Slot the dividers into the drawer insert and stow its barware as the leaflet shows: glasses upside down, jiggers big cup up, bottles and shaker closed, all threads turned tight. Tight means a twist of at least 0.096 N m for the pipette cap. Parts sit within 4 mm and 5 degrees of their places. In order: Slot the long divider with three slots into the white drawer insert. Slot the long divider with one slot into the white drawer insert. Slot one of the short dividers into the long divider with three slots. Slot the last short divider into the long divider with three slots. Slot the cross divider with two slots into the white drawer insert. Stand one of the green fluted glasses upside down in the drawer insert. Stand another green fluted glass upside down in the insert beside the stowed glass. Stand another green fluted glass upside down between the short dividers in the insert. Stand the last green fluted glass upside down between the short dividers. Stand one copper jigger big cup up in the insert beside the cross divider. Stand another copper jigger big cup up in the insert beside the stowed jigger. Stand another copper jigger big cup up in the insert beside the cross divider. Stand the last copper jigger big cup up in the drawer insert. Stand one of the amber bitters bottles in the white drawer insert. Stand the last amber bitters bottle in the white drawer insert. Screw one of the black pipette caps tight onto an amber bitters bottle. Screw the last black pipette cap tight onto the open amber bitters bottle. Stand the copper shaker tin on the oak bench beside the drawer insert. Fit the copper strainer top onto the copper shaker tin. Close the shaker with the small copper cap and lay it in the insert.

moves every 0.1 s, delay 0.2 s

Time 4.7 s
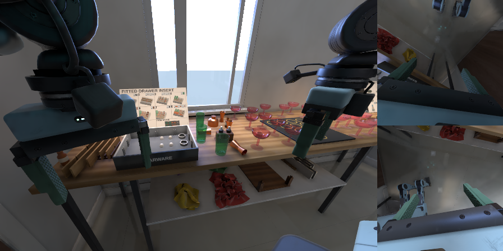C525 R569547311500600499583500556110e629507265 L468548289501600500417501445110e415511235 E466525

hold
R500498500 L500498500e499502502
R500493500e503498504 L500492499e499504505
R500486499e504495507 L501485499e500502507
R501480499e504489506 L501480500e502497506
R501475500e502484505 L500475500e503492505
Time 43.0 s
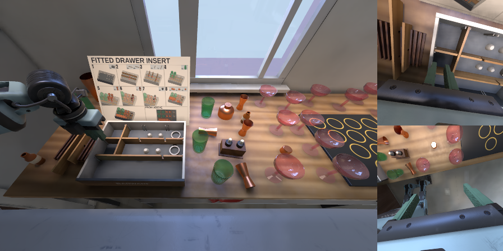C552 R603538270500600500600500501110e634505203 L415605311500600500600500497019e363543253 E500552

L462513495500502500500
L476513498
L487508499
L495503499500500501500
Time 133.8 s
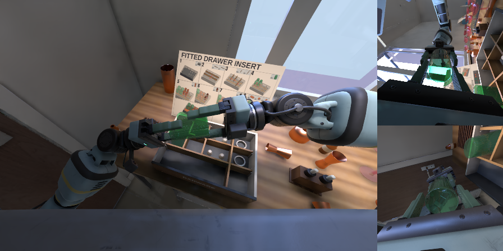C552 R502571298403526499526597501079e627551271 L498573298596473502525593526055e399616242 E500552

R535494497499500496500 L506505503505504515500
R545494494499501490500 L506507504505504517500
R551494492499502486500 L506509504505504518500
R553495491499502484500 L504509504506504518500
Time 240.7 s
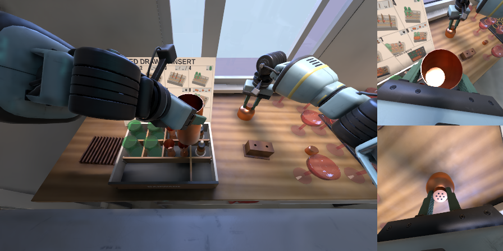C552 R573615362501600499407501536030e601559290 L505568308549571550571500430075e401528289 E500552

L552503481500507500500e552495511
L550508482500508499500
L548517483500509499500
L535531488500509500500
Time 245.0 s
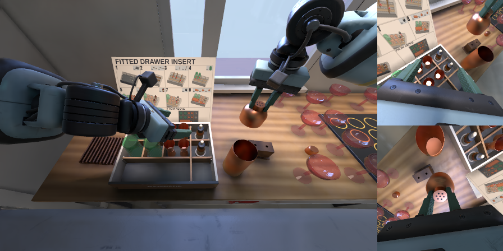C552 R552572316500600501407500536030e618534279 L487580312553570548567500426090e380534275 E500552

R482492459e497491500 L459500533500493501500e481504480
R486502465e497496501 L458501532500493500500e483508481
R489503475 L457499534500493500500e485505481
R494504486 L458501533500494500500e490503485
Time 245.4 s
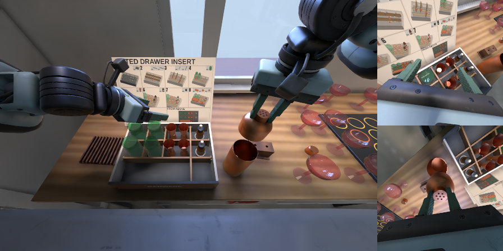C552 R545567300500600500407500536030e617530279 L471579324548570552574500433090e373534267 E500552

R497502495 L468500525500495500500
L486499511
hold
L501500500
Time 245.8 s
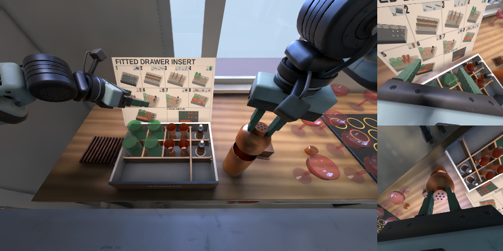C552 R542568293500600500407500536030e617530279 L454580338544570556580499439090e368536261 E500552

hold
hold
R501507502497500501500
R502514503494500502500
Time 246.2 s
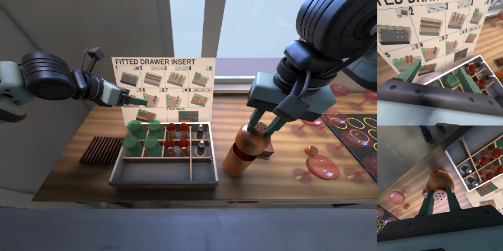C552 R542568293500600500407500536030e617530279 L453580338543570557580499440090e368536261 E500552

R502516504494500503500
R501513504495500503500 L500500500
R501510502496500502500
R501507501
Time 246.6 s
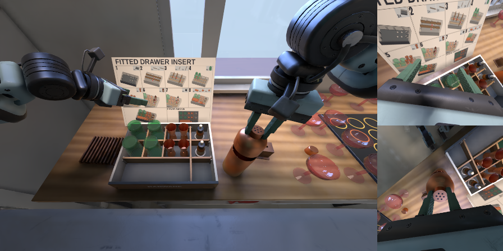C552 R543574294497600492407500536030e618534279 L453580338543570557580499440090e368536261 E500552

R500506501499495501500
R500505500500490501500
R499503498500486501500
R499502496501484501500
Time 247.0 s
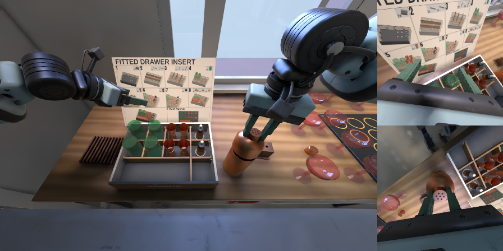C552 R543577295495599489405499531030e618537279 L453580338543570557580499440090e368536261 E500552

R499501496504484500500
R499501496506486499500
R498502496507488499500
R499502497507488498500
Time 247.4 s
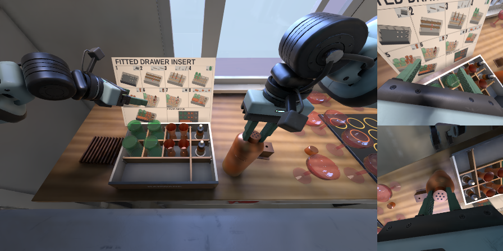C552 R543578293498600493400498505030e618538280 L453580338543570557580499440090e368536261 E500552

R500503498504489498500
R501503500501492499500
R501502501500495500500
hold
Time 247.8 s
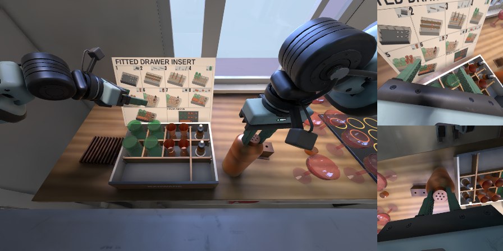C552 R542580292500600500401500489030e618538280 L453580338543570557580499440090e368536261 E500552

hold
R500502500
R500504500
R500506500
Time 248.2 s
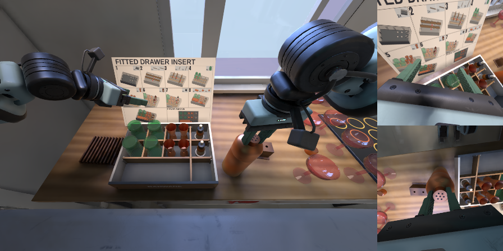C552 R542580292500600500401500487030e618539280 L453580338543570557580499440090e368536261 E500552

R500508500
R501509500e501501499
R501511500
R501513500
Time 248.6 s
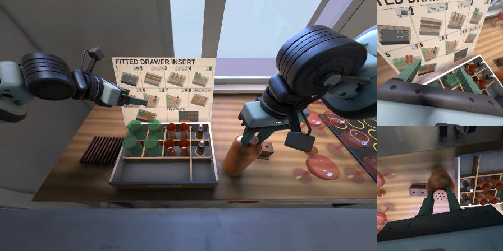C552 R542581292500600500401500488030e618540280 L453580338543570557580499440090e368536261 E500552

R501514500
hold
R501514500
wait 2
R501507500
